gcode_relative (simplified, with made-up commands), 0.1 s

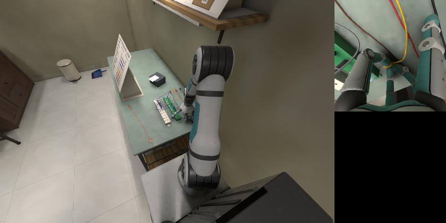R 463 -219 10, 0 0 -100, -100 3 0, 8, tips 0 -12 133, 102 -33 138, 8 10 133, -7 9 132, -100 -32 139. Base. Head -25 51. Camera 11 153 780, 57 -27 -78, -42 -91 0

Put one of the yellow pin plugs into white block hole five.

G91 G1 X3.5 Y0.4 Z4.6 A-2.6 B0.0 C2.8 S0.0
M100 (index) 4.0 -0.4 -2.5
M100 (little) 0.6 -0.5 1.1
